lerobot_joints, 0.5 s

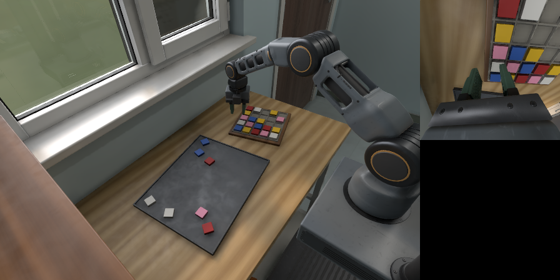R joints 14 55 67 0 58 45, 624 -141 79, 0 0 -100, -86 -52 0, 37. Torso joints 479. Base. Camera 106 545 689, 54 -51 -67, -75 -66 -9
{"j1.pos": 14.0, "j2.pos": 54.8, "j3.pos": 67.0, "j4.pos": 0.0, "j5.pos": 58.2, "j6.pos": 44.9, "grip.pos": 40, "t1.pos": 478.6, "forward.pos": 0.0, "left.pos": 0.0, "turn_left.pos": 0.0}

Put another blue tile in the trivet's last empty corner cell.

{"j1.pos": 2.8, "j2.pos": 52.2, "j3.pos": 71.8, "j4.pos": 0.0, "j5.pos": 56.1, "j6.pos": 35.1, "grip.pos": 40, "t1.pos": 478.6, "forward.pos": 0.0, "left.pos": 0.0, "turn_left.pos": 0.0}
